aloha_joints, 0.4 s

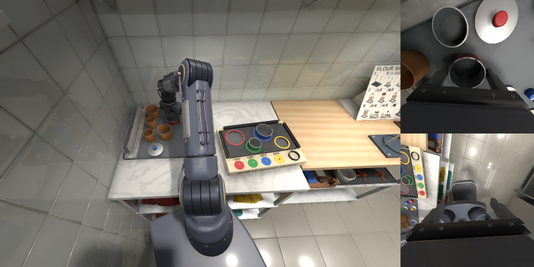R joints -33 16 10 68 -18 109 39, 369 -79 463, 0 0 -100, 0 -100 0, 110. L joints 67 40 -34 72 25 55 -55, 94 726 33, 0 0 -100, 72 -69 0, 90. Torso joints 531. Base. Head 68 52. Camera 0 72 717, 23 57 -79, 93 -37 0
[1.162, 0.692, -0.588, 1.261, 0.445, 0.954, -0.964, 0.82, -0.570, 0.279, 0.181, 1.190, -0.321, 1.907, 0.679, 1.00, 0.531, 0.000, 0.000, 0.000, 1.186, 0.909]

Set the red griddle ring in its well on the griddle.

[1.156, 0.678, -0.593, 1.262, 0.438, 0.965, -0.959, 0.69, -0.569, 0.278, 0.181, 1.190, -0.321, 1.907, 0.678, 1.00, 0.531, 0.000, 0.000, 0.000, 1.184, 0.908]
